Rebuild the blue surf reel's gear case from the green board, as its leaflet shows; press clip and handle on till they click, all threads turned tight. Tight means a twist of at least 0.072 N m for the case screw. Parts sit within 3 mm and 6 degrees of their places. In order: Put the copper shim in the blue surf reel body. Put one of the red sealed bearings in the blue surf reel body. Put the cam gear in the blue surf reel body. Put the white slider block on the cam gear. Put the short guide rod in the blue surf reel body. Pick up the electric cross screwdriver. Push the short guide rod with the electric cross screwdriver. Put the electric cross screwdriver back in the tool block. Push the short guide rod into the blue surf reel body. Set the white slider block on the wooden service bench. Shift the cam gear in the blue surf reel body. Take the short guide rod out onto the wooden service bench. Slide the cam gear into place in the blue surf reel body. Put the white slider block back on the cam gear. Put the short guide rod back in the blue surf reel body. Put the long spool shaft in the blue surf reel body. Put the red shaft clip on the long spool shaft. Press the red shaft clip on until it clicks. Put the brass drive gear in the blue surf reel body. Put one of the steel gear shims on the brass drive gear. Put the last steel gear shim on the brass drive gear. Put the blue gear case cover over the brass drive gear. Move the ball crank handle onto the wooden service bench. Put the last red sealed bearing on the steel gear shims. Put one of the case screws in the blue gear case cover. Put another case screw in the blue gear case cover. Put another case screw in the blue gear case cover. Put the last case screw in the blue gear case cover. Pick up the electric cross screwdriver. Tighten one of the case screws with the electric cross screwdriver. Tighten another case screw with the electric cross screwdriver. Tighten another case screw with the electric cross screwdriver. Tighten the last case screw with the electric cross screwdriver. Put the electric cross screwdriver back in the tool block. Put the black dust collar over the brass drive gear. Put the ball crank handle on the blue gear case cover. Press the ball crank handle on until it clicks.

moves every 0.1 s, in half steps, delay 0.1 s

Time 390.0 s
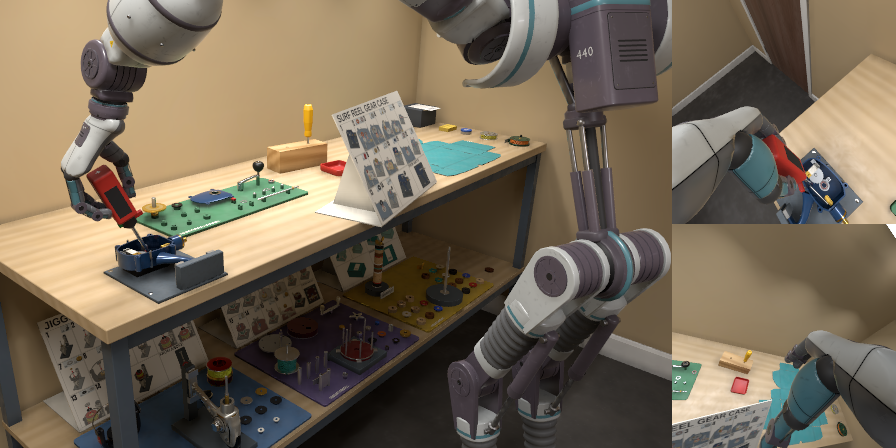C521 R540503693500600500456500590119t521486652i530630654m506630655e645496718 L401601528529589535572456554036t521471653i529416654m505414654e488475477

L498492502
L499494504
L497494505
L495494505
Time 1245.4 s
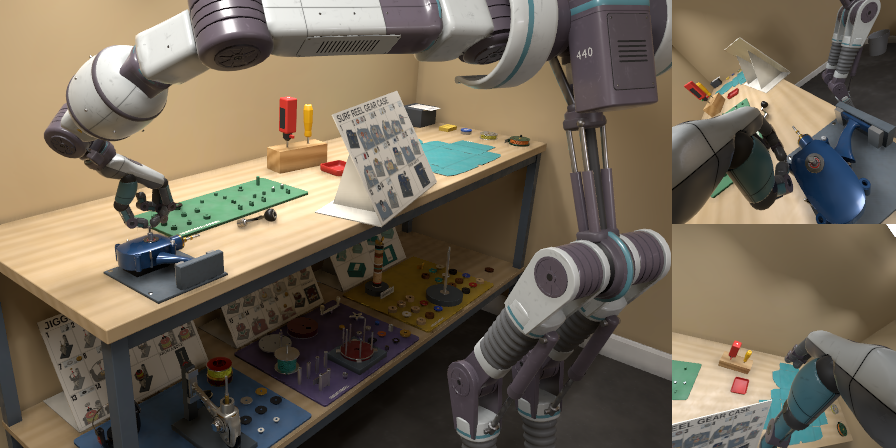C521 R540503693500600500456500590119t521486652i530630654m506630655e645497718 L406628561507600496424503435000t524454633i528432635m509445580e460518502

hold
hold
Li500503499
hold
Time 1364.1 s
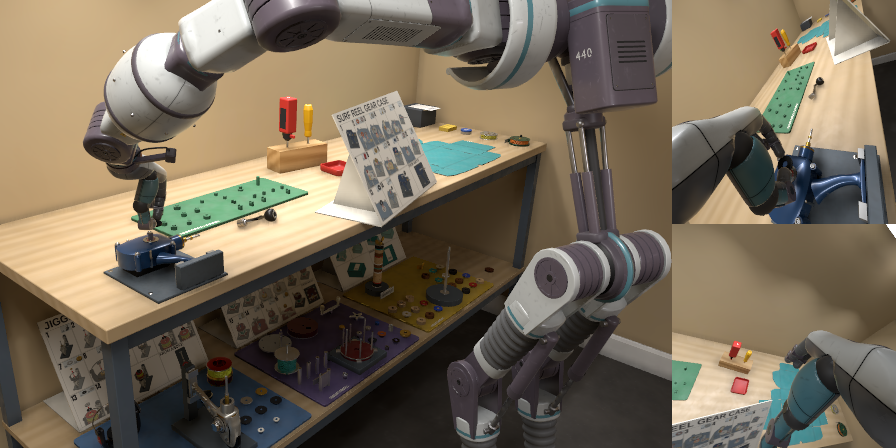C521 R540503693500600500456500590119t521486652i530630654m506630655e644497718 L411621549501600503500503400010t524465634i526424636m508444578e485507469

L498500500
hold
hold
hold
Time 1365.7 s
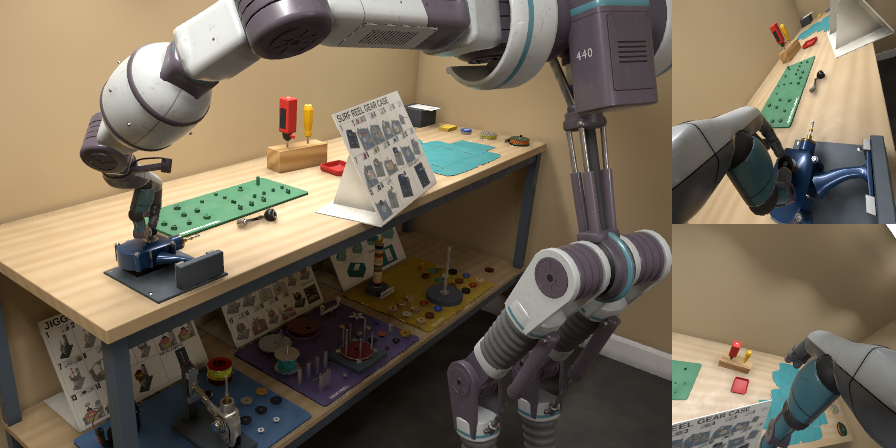C521 R540503693500600500456500590119t521486652i530630654m506630655e644497718 L409626549500600503500503400010t524465634i526424636m508444578e482509472

L502512498e503516495
L502510498t500495497i501505498e502510498
Lt500498499i500502499e502508498
Lt500501500i500499500
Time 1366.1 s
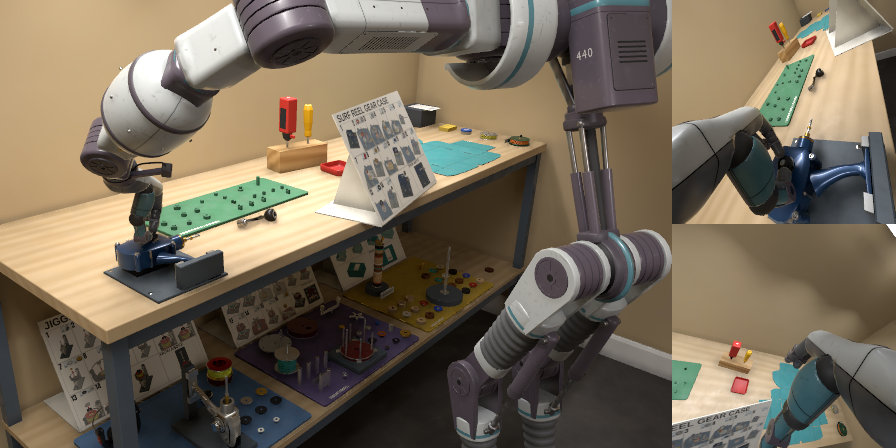C521 R540503693500600500456500590119t521486652i530630654m506630655e644497718 L409628549500600503500503400010t524465634i526424636m508444578e483513471

hold
Lt500502500i500499500
Lt500503500i499495500m500501504
Lt500505500i499492500m500500507
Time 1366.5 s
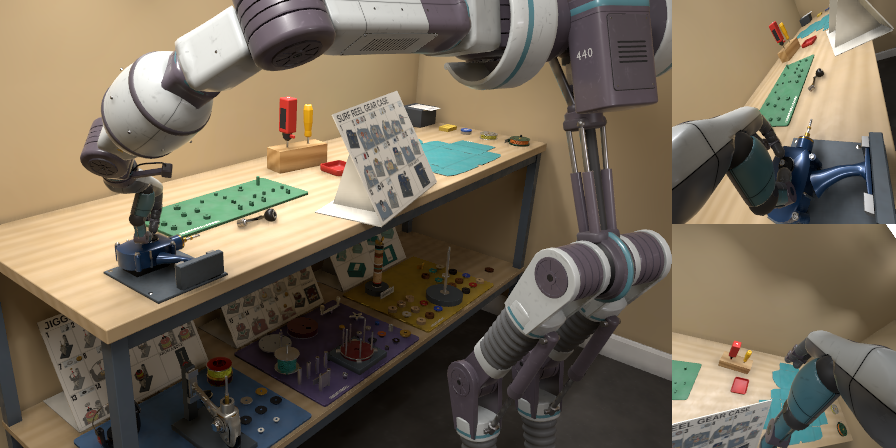C521 R540503693500600500456500590119t521486652i530630654m506630655e644497718 L409628549500600503500503400012t524466634i526423636m508444578e483513470

Li499492500m500500507
Lt500502500m500500508
Lt500499500m500500507
Li500500499m500501506
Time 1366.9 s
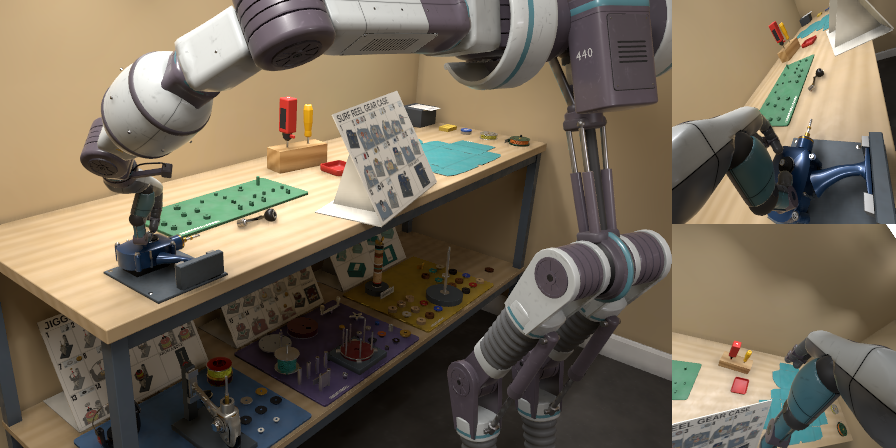C521 R540503693500600500456500590119t521486652i530630654m506630655e644497718 L409628549500600503500503400020t524470634i525415636m508445586e483513470

L500494500
L500488500
L500476500m500500501
L500466500
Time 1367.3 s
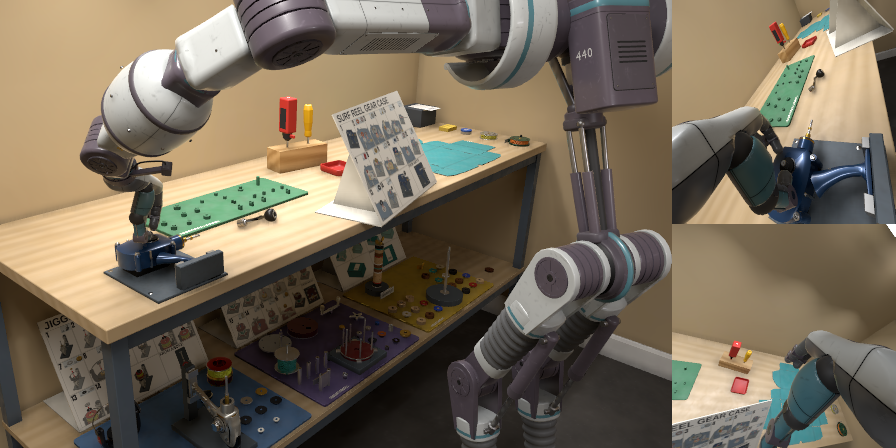C521 R540503693500600500456500590119t521486652i530630654m506630655e644497718 L409627549500600503500503400018t524469634i525415635m508446592e484513470

L500452500
L500446500
L500462500
L500486502
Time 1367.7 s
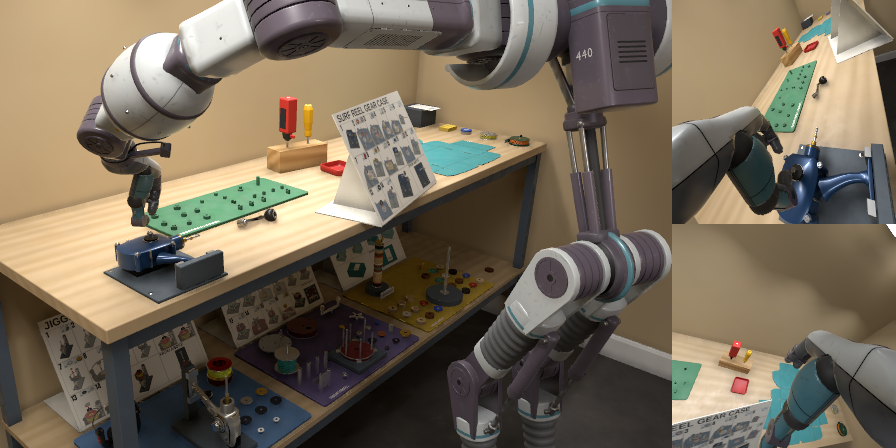C521 R540503693500600500456500590119t521486652i530630654m506630655e644497718 L409618549500600502500502400018t524469634i525415635m508446593e486509468

hold
L498500500
hold
hold
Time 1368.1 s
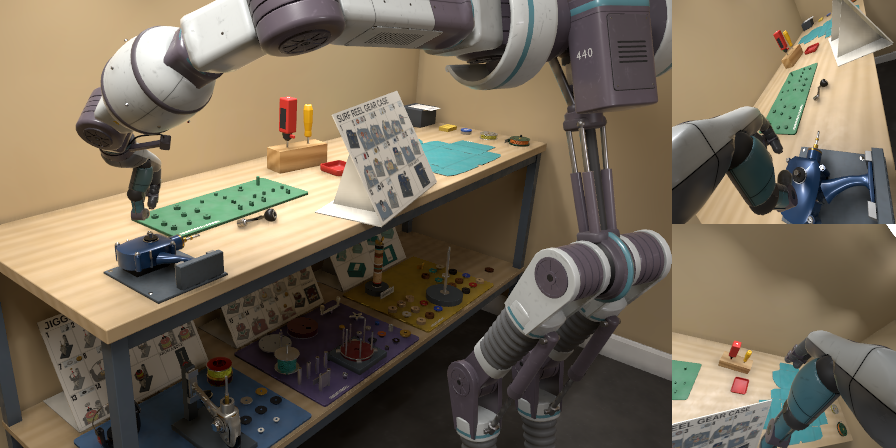C521 R540503693500600500456500590119t521486652i530630654m506630655e644497718 L409616549500600502500502400018t524469634i525415635m508446593e487508467

Li500499501
Lt500503504i499495507
Lt500515515i497482517
Lt501529519i496466517
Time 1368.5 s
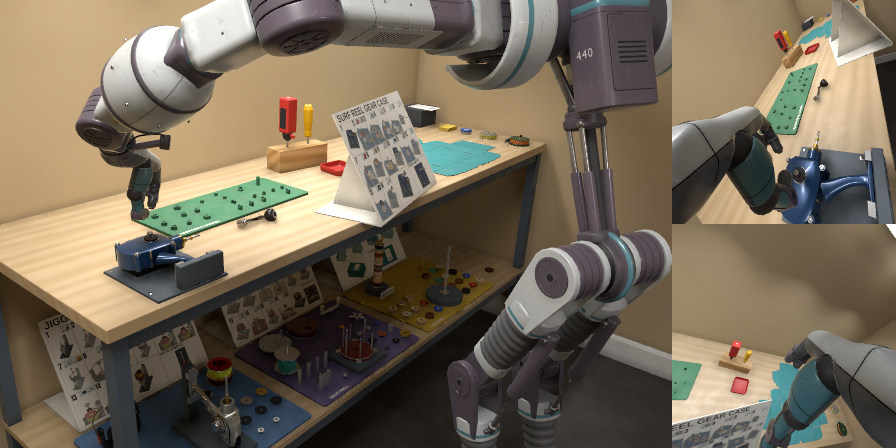C521 R540503693500600500456500590119t521486652i530630654m506630655e644497718 L409616549500600502500502400019t524469634i525413637m508446593e487508467

Lt499537514i498467510
Lt498531504i500475501
Lt497517499
Lt498507498
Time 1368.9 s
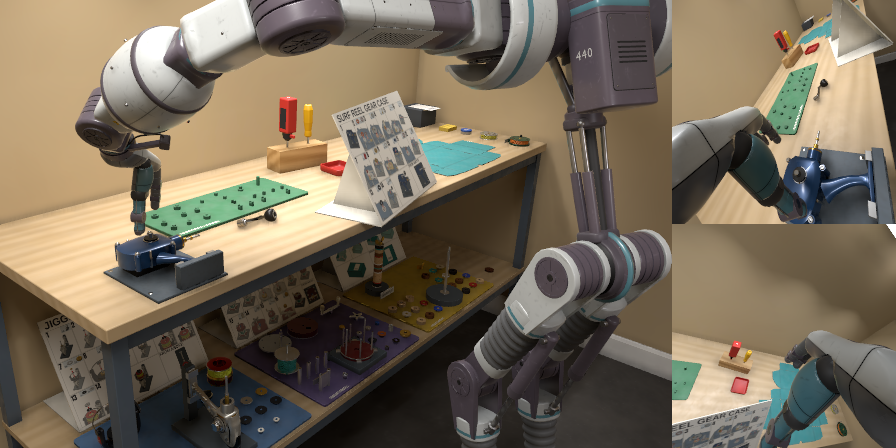C521 R540503693500600500456500590119t521486652i530630654m506630655e644497718 L409616549500600502500502400076t524507653i522375654m508446593e487508467

Li500499500
hold
hold
hold
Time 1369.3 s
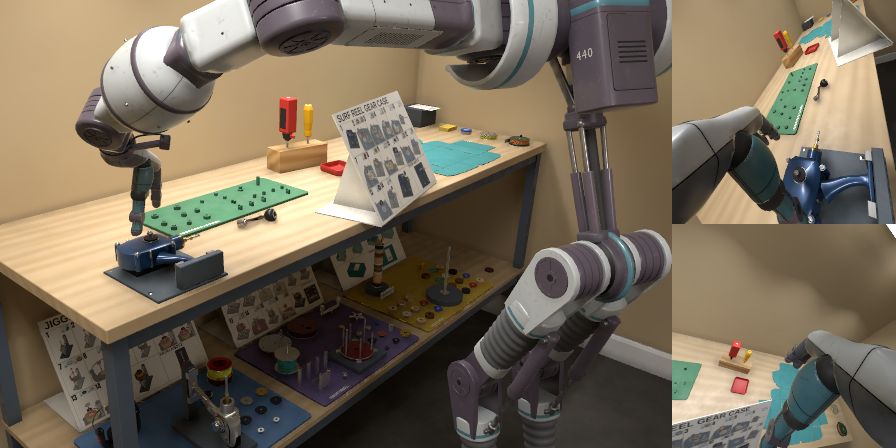C521 R540503693500600500456500590119t521486652i530630654m506630655e644497718 L409616549500600502500502400085t522513652i522370653m508446593e487508467

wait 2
L502496502500502510500t500492502i500502501
L506490501501506518500t500488502i500505502
L513482504503508524500t500486502i500508502
L516480511503510526500t500487500i500510501
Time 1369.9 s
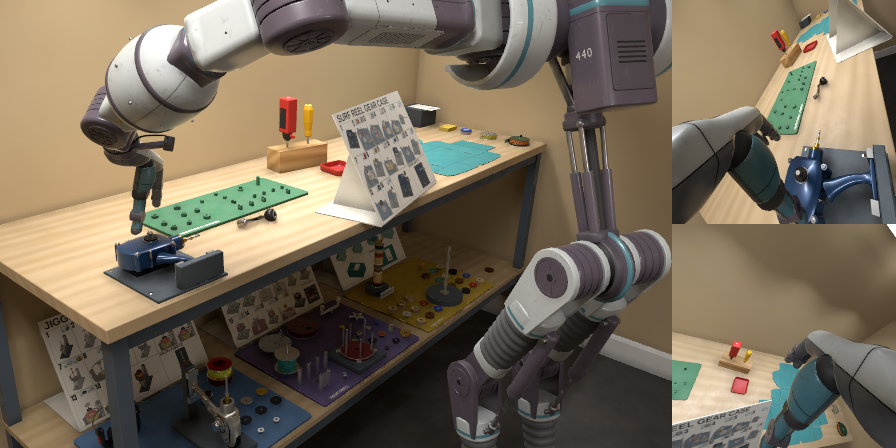C521 R540503693500600500456500590119t521486652i530630654m506630655e644497718 L409615550493600503498503400078t522508653i522372653m508446593e489508465

L522480518503508526500t499490500i499510500
L527482525503508524500t499491500i499507499
L533484532502508522500t500491500i500507499
L538488540504508522500t500489500i500508500
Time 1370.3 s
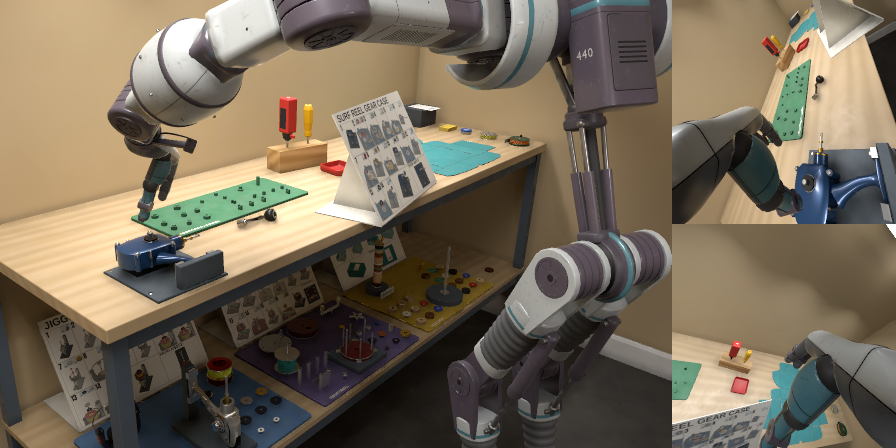C521 R540503693500600500456500590119t521486652i530630654m506630655e644497718 L414610554473596506490503401055t521492654i521387655m508446593e497504459

L544490547504508522500t500490500i500510500
L547492552504508520500t500491500i500511500
L552494559504508520500t500492500i500511500
L557498562505506517500t500499500i500510500
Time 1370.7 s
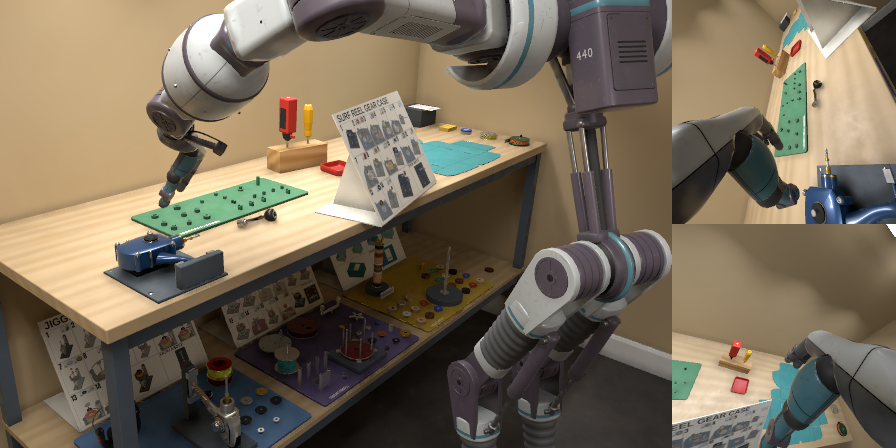C521 R540503693500600500456500590119t521486652i530630654m506630655e644497718 L421608563460591510485504401040t521482654i521397655m508446593e499501459

L549500556505506513500t500499500i500505500
L537502544502504510500t500501500i500501500
L531504537502504508500t500496499i500504499m500500499
L533504536503504507500t500499500i500502500m500500501
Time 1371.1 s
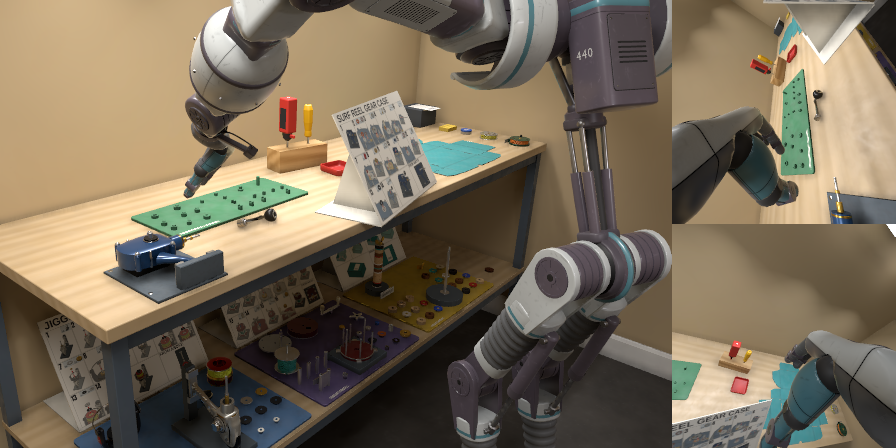C521 R540503693500600500456500590119t521486652i530630654m506630655e644497718 L431607575451586513481504402033t521479654i522406655m508446593e494491465

L534504540504504509500m500500501e465454552
L537506542504504509500t501496500i501504500m500500499e462462554
L539508543502504508500t500499500i500501500m500500499e463476550
L542510549502504508500e461484552
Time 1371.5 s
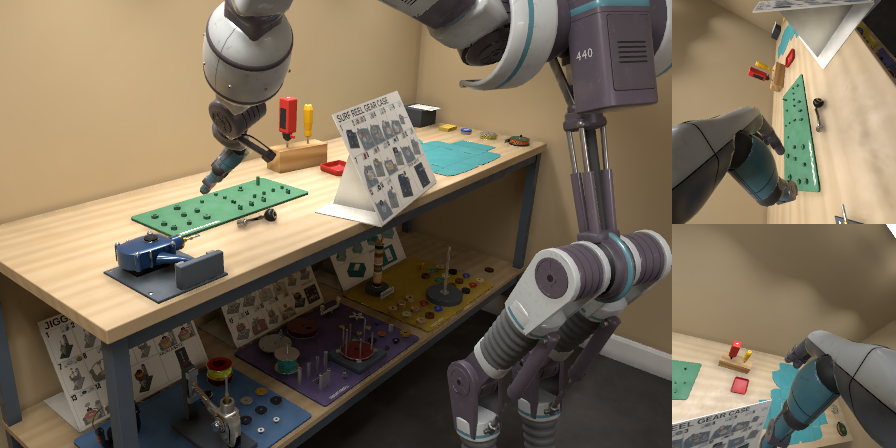C521 R540503693500600500456500590119t521486652i530630654m506630655e644497718 L438608583446583516478505403030t521477653i522408655m509446593e486481476

L552516559504504509500m500500501e452496560
L560522568504504511500t500501500i500499500e447514561
L563526573503504514500e443538556
L565532571503504514500
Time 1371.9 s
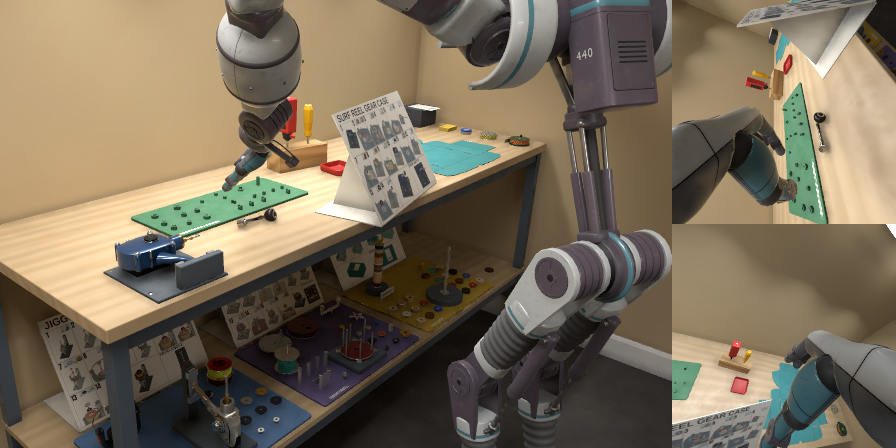C521 R540503693500600500456500590119t521486652i530630654m506630655e644497718 L449611596441578520475505403029t521476653i522408655m509446593e476480488

L560534566504504511500
L552538559504504509500
L547544552504504509500
L541550545503504507500
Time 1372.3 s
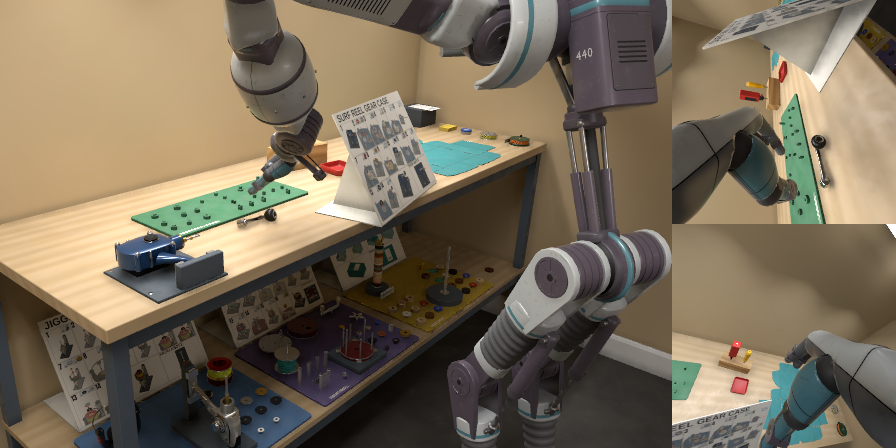C521 R540503693500600500456500590119t521486652i530630654m506630655e644497718 L461618610435572523472505404029t521476653i522408655m509446593e465495498

L531552535503502507500
L521550523503502507500
L512538510
L505522503500502502500
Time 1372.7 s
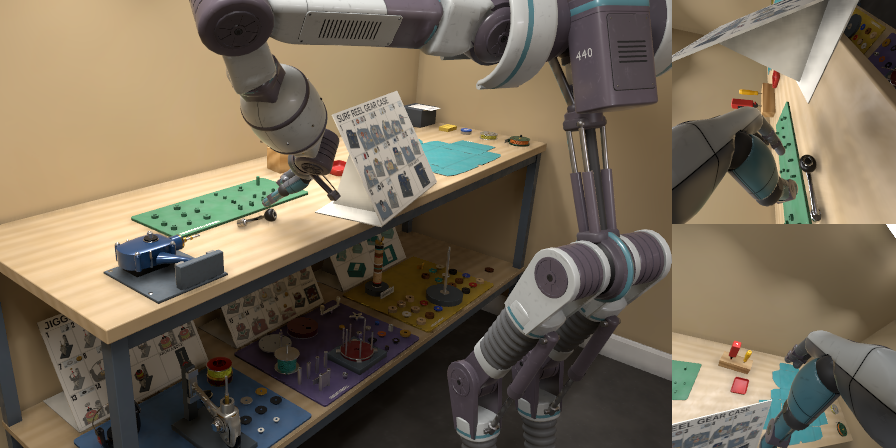C521 R540503693500600500456500590119t521486652i530630654m506630655e644497718 L468629618431568526470506405029t521476653i522408655m509446593e460514503

L502510502
hold
L500500500
hold
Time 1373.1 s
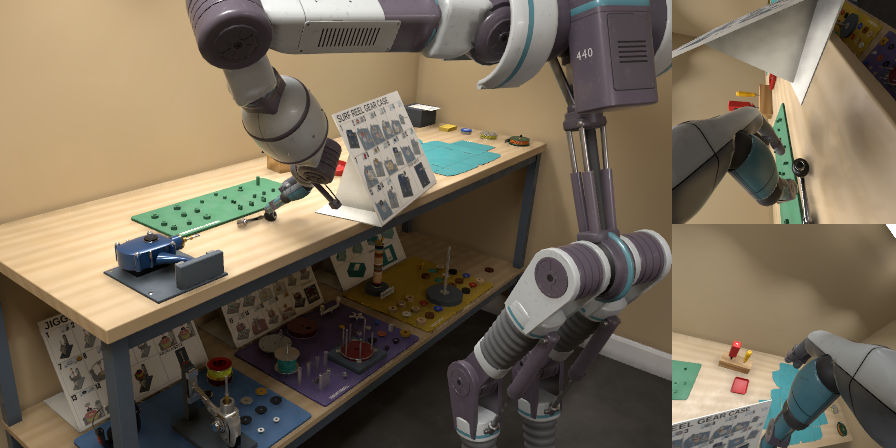C521 R540503693500600500456500590119t521486652i530630654m506630655e644497718 L469632619431567526469505405029t521476653i522408655m509446593e459517504

hold
L493520503
L487536509
L487538509
L489526506
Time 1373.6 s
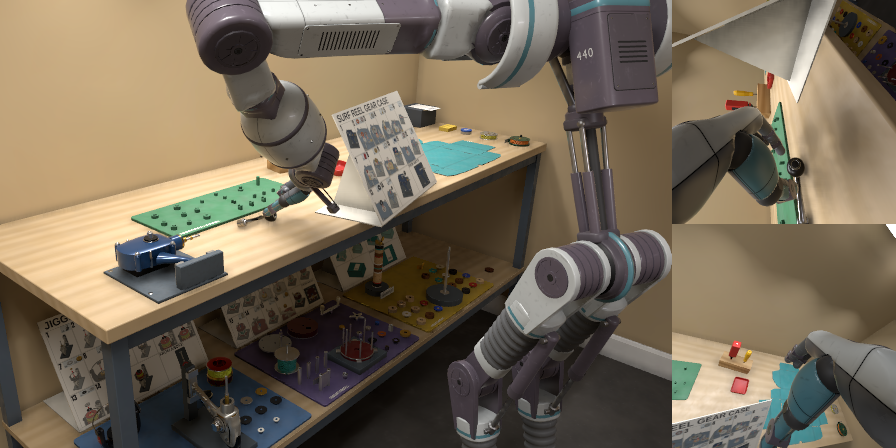C521 R540503693500600500456500590119t521486652i530630654m506630655e644497718 L467636619431567526469505405029t521476653i522408655m509446593e459520505

L492516502
L498508500
L500504500
hold
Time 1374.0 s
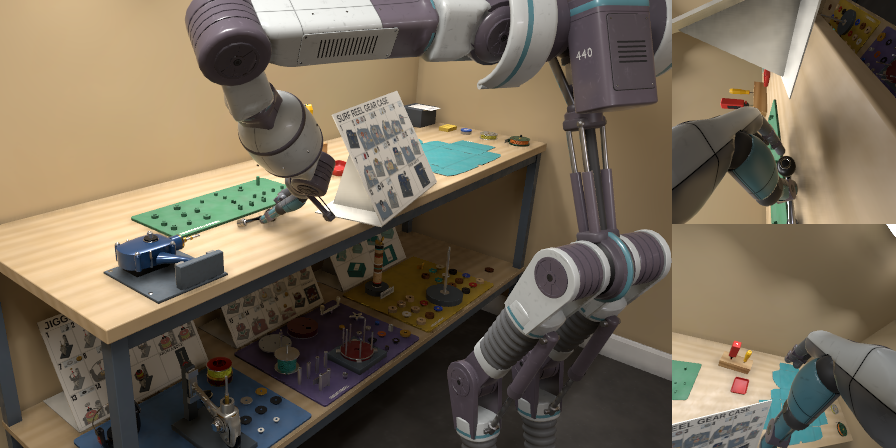C521 R540503693500600500456500590119t521486652i530630654m506630655e644497718 L466640620431567526469506405029t521476653i522408655m509446593e459524506

hold
Lt500496500i500503500
Lt500495500i500505500
Lt500495500
Lt500495500i500505500
